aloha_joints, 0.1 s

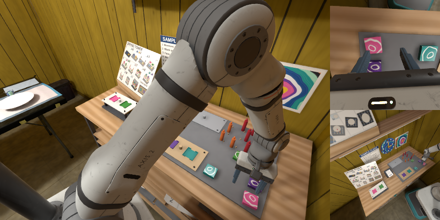R joints 17 34 113 -8 41 -32, 494 -155 87, -15 -5 -99, -36 93 1, 67. Torso joints 557. Camera 114 -206 660, 46 63 -63, 79 -61 -4
[0.297, 0.596, 1.970, -0.146, 0.712, -0.554, 0.61, 0.557]

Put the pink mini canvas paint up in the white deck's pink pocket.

[0.341, 0.633, 1.929, -0.171, 0.715, -0.584, 0.61, 0.557]
